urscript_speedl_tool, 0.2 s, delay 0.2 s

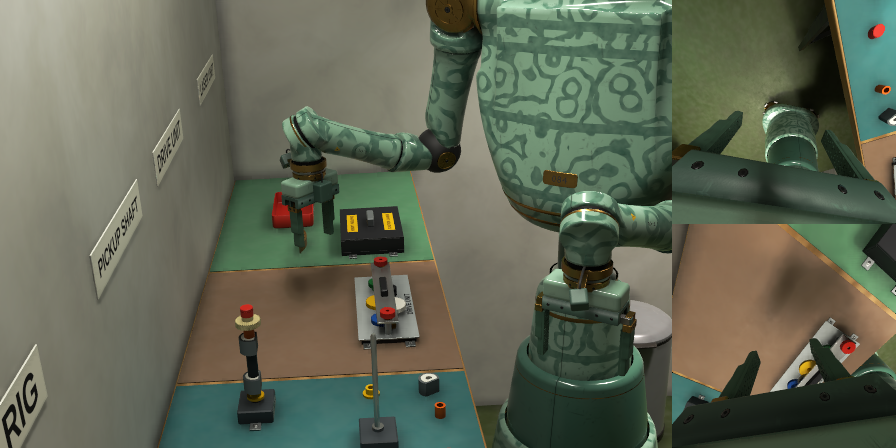R -80 666 1594, 1 100 -2, 70 0 72, 70. L 323 683 1123, 0 100 0, -82 0 57, 110. Base. Camera 808, -2 38 93, 100 6 0

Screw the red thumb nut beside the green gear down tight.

speedl(in_tool([0.000, -0.004, -0.002, 0.00, 0.00, 0.00]), a=5) # right
rq_move(94) # right
speedl(in_tool([0.000, 0.000, 0.000, 0.00, 0.00, 0.00]), a=5) # left
rq_move(0) # left
set_base([0.000, 0.000, 0.00])
